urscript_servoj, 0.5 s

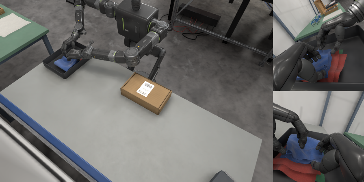R joints 90 94 -110 132 -8 -36 120, 453 -340 893, 53 30 -79, 84 -31 44, 35, tips 15 22 124, 21 72 125, 4 72 125, -13 72 122, -27 75 109. L joints 91 -1 -96 74 96 -25 3, 468 -263 901, -7 -39 -92, -34 87 -34, 35, tips 15 -22 124, 21 -72 125, 4 -72 125, -12 -73 122, -28 -74 109. Torso joints 232. Base. Camera 1081 671 1883, -51 -31 -80, -55 83 3
servoj([1.5695, 1.6362, -1.9277, 2.3092, -0.1351, -0.6239, 2.0939]) # right
rq_move(161) # right
set_thumb([0.015, 0.022, 0.124]) # right
set_index([0.021, 0.072, 0.125]) # right
set_middle([0.004, 0.072, 0.125]) # right
set_ring([-0.013, 0.072, 0.122]) # right
set_little([-0.027, 0.075, 0.109]) # right
servoj([1.5881, -0.0229, -1.6760, 1.2842, 1.6804, -0.4378, 0.0482]) # left
rq_move(161) # left
set_thumb([0.015, -0.022, 0.124]) # left
set_index([0.021, -0.072, 0.125]) # left
set_middle([0.004, -0.072, 0.125]) # left
set_ring([-0.012, -0.073, 0.122]) # left
set_little([-0.028, -0.074, 0.109]) # left
set_torso([0.232])
set_base([0.000, 0.000, 0.0000])

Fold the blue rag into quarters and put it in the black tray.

servoj([1.5693, 1.6404, -1.9244, 2.3126, -0.1291, -0.6232, 2.0882]) # right
rq_move(162) # right
set_index([0.021, 0.072, 0.126]) # right
set_middle([0.004, 0.073, 0.125]) # right
servoj([1.5893, -0.0235, -1.6767, 1.2852, 1.6789, -0.4372, 0.0515]) # left
set_thumb([0.015, -0.021, 0.124]) # left
